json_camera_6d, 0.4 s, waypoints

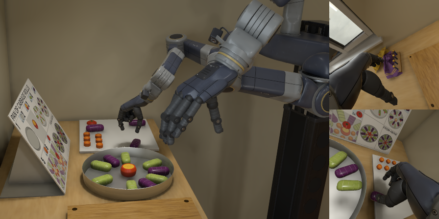R -131 71 1524, -6 94 32, -95 -15 28, 27, tips 15 18 124, 15 76 126, 6 44 74, -10 40 66, -21 39 59. L 54 42 780, -5 95 32, 91 -9 41, 96, tips 15 12 123, 21 -106 124, 4 -106 125, -13 -107 122, -28 -104 102. Base. Camera 675, 5 -95 -32
{"right": {"position": [-0.131, 0.071, 1.524], "rotation": [-0.309, 0.293, -0.905, -0.949, -0.152, 0.275], "gripper": 0.027, "thumb": [0.015, 0.018, 0.124], "index": [0.015, 0.076, 0.126], "middle": [0.006, 0.044, 0.074], "ring": [-0.010, 0.040, 0.066], "little": [-0.021, 0.039, 0.059]}, "left": {"position": [0.054, 0.042, 0.780], "rotation": [-0.416, -0.314, 0.853, 0.908, -0.090, 0.410], "gripper": 0.096, "thumb": [0.015, 0.012, 0.123], "index": [0.021, -0.106, 0.124], "middle": [0.004, -0.106, 0.125], "ring": [-0.013, -0.107, 0.122], "little": [-0.028, -0.104, 0.102]}, "base": [0.000, 0.000, 0.000]}

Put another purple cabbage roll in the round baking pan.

{"right": {"position": [-0.113, 0.102, 1.577], "rotation": [-0.171, 0.310, -0.935, -0.984, -0.108, 0.144], "gripper": 0.027, "thumb": [0.015, 0.018, 0.125], "index": [0.015, 0.076, 0.126], "middle": [0.006, 0.044, 0.074], "ring": [-0.010, 0.040, 0.066], "little": [-0.021, 0.039, 0.060]}, "left": {"position": [0.053, 0.042, 0.780], "rotation": [-0.417, -0.314, 0.853, 0.908, -0.090, 0.410], "gripper": 0.096, "thumb": [0.015, 0.012, 0.123], "index": [0.021, -0.106, 0.124], "middle": [0.004, -0.106, 0.125], "ring": [-0.013, -0.107, 0.122], "little": [-0.028, -0.104, 0.102]}, "base": [0.000, 0.000, 0.000]}
